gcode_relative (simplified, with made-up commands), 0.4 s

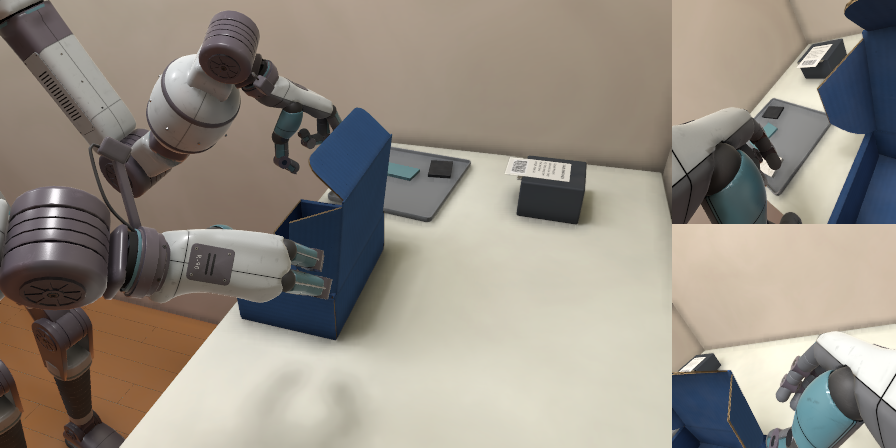R 846 36 985, -16 75 -64, 98 22 1, 34, tips 22 30 153, 30 85 155, 6 85 154. L 648 369 930, 2 -1 -100, -38 -92 0, 36, tips 22 -19 142, 23 -97 143, 9 -54 92. Base. Camera 1195 -364 1370, -48 70 -53, 84 54 -5

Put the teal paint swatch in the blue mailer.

T1 G91 G1 X0.0 Y0.0 Z0.0 A0.0 B0.0 C0.0 S33.7
T2 G91 G1 X12.2 Y95.0 Z-3.1 A0.1 B0.3 C8.9 S36.0
M100 (base) 0.2 0.0 0.0
